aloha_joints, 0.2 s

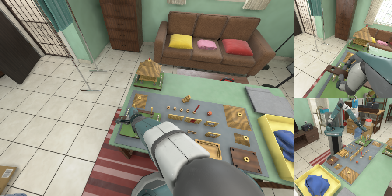R joints -98 29 117 -7 48, -58 564 171, -47 16 -87, 47 88 -10, 7, tips 17 32 107, 18 62 108, 6 45 63. Torso joints 655. Base. Head 72 54. Camera -37 242 803, 18 55 -81, 95 -32 0
[-1.715, 0.498, 2.034, -0.114, 0.837, 0.07, 0.017, 0.032, 0.107, 0.018, 0.062, 0.108, 0.006, 0.045, 0.063, 0.655, 0.000, 0.000, 0.000, 1.248, 0.949]

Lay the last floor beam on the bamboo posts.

[-1.700, 0.493, 2.045, -0.123, 0.835, 0.00, 0.018, 0.051, 0.095, 0.022, 0.044, 0.096, 0.006, 0.044, 0.063, 0.655, 0.000, 0.000, 0.000, 1.247, 0.949]
